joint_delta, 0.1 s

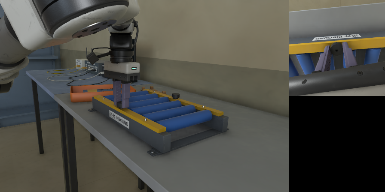R joints 70 108 -76 135 112 -87 51, 563 11 874, 0 0 -100, -28 96 0, 27. Torso joints 504. Base. Camera 342 -560 1043, 45 86 -24, 89 -46 2

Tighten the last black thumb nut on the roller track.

R501511497502501506785495
